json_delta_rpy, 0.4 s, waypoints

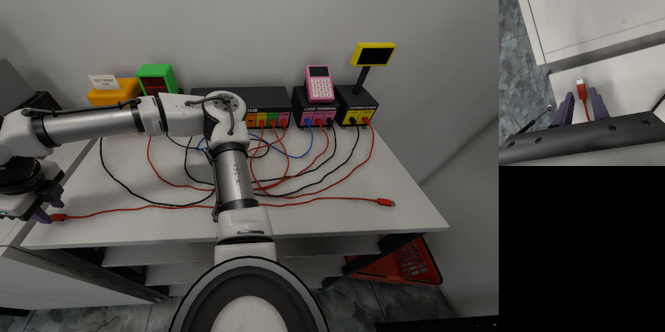R 457 454 35, -1 30 -95, 100 1 0, 29. Base. Head 0 49. Camera 248 0 429, 66 0 -75, 0 -100 0

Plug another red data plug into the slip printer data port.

{"arm": {"position": {"x": 0.1, "y": -0.1, "z": -15.2}, "rotation": {"roll": 0.1, "pitch": -0.3, "yaw": -0.3}}, "base": {"forward": 0.3, "left": 0.1, "turn_left": 0.0}, "head": {"pan": 0.0, "tilt": -0.2}}
